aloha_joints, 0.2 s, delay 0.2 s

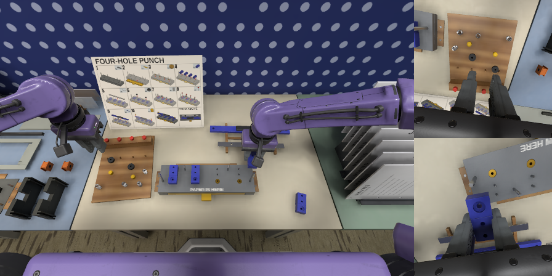R joints 115 39 48 118 -65 -70 93, 422 -152 137, 1 -1 -100, 6 100 -1, 30. L joints 136 77 40 124 -55 -98 72, 410 326 218, 0 0 -100, 0 100 0, 23. Torso joints 815. Base. Head 0 57. Camera 119 -1 717, 54 0 -84, 0 -100 0
[2.373, 1.347, 0.705, 2.156, -0.960, -1.706, 1.251, 0.25, 2.011, 0.682, 0.841, 2.063, -1.126, -1.221, 1.623, 0.32, 0.815, 0.000, 0.000, 0.000, -0.002, 0.999]

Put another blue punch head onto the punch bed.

[2.377, 1.350, 0.706, 2.158, -0.957, -1.711, 1.253, 0.25, 1.877, 0.371, 0.929, 1.959, -1.166, -1.155, 1.790, 0.00, 0.814, 0.000, 0.000, 0.000, -0.001, 0.998]
